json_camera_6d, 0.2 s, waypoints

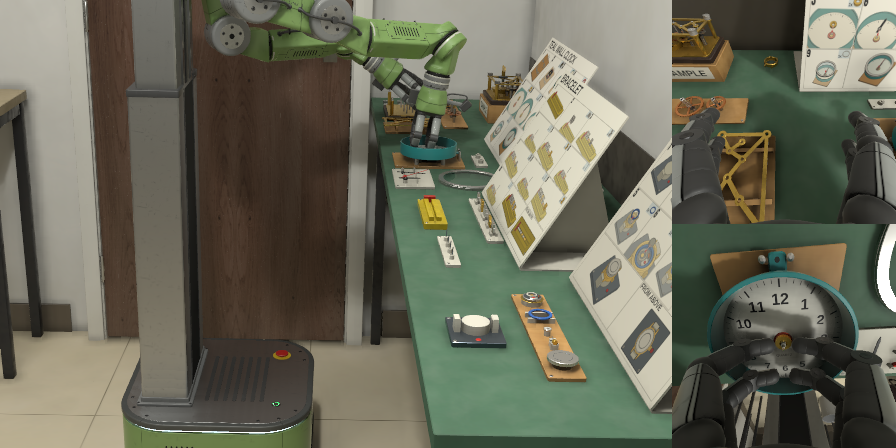R 196 -173 2207, -20 92 33, -4 33 -94, 16, tips 19 -16 131, 18 16 131, -18 13 130, -18 -13 130. L 229 -318 2428, 81 57 16, -4 32 -94, 126, tips 18 79 144, 18 -79 144, -18 -79 144, -18 79 144. Base. Camera 587, 2 -94 -33
{"right": {"position": [0.196, -0.173, 2.207], "rotation": [0.980, 0.199, 0.028, -0.039, 0.328, -0.944], "gripper": 0.016, "thumb": [0.019, -0.016, 0.131], "index": [0.018, 0.016, 0.131], "middle": [-0.018, 0.013, 0.130], "ring": [-0.018, -0.013, 0.130]}, "left": {"position": [0.229, -0.318, 2.428], "rotation": [0.589, -0.756, -0.285, -0.041, 0.325, -0.945], "gripper": 0.126, "thumb": [0.018, 0.079, 0.144], "index": [0.018, -0.079, 0.144], "middle": [-0.018, -0.079, 0.144], "ring": [-0.018, 0.079, 0.144]}, "base": [0.000, 0.000, 0.000]}

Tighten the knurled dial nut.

{"right": {"position": [0.196, -0.174, 2.206], "rotation": [0.980, 0.184, 0.073, 0.009, 0.328, -0.945], "gripper": 0.015, "thumb": [0.019, -0.016, 0.131], "index": [0.018, 0.016, 0.131], "middle": [-0.018, 0.014, 0.130], "ring": [-0.018, -0.014, 0.130]}, "left": {"position": [0.229, -0.318, 2.428], "rotation": [0.590, -0.756, -0.285, -0.041, 0.324, -0.945], "gripper": 0.126, "thumb": [0.018, 0.078, 0.144], "index": [0.018, -0.079, 0.144], "middle": [-0.018, -0.079, 0.144], "ring": [-0.018, 0.079, 0.143]}, "base": [0.000, 0.000, 0.000]}
